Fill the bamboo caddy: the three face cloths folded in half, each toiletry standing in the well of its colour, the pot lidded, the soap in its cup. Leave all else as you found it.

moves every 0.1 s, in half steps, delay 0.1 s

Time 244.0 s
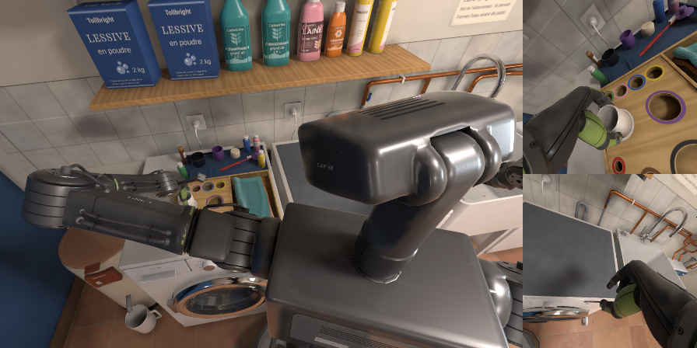C545 R631640373483599505526500597013t515527625i515567626m506544574r491540566l479539560e669610280 L419673399500600500530500405049t515485625i523421625m506421625r490457556l478458551e409575321

hold
Lt501488499i499505500m500506499
L501498498t500499500i500501500m500501500
Lt500502500i500498500m500498500
Lt500504500i500496500m500496500
Lt500510500i500489500m500490500r500501502l500501501
Lt500512500i500489500m500488500r501504503l501502505
Lt500508500i500493500m500492500r500501505l500501504
Lt500503500m500497500r500501503l501502504
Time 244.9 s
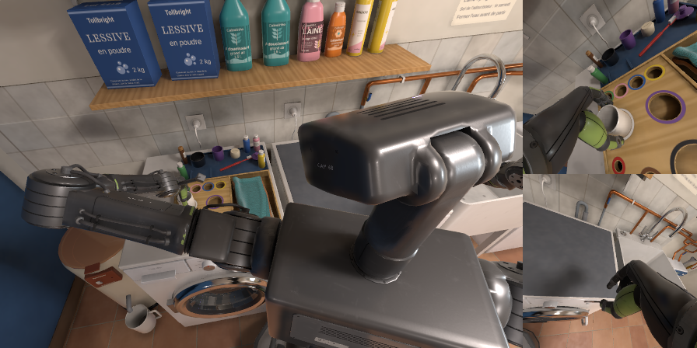C545 R631640373483599505526500597013t515527625i515567626m506544574r491540566l479539560e669610280 L419673399500600500530500405072t515497625i524410626m506410626r490459558l478460553e409575321

Lt500499500r500500506l501501505
Lr500501505
hold
Lr500500502
hold
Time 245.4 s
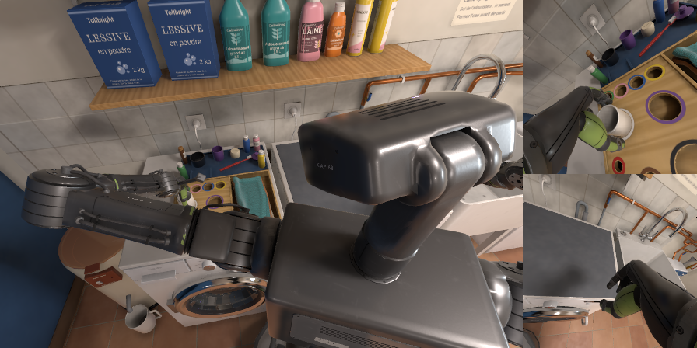C545 R631640373483599505526500597013t515527625i515567626m506544574r491540566l479539560e669610280 L419673399500600500530500405073t515497625i524409626m506409626r490460565l479461559e409575321

L501494498
L501488498
L501480498
L501472498
L500466500t500498500i500501500m500501500
L501462503501500503500t501493500i500504500m500504499r500500499l500499499
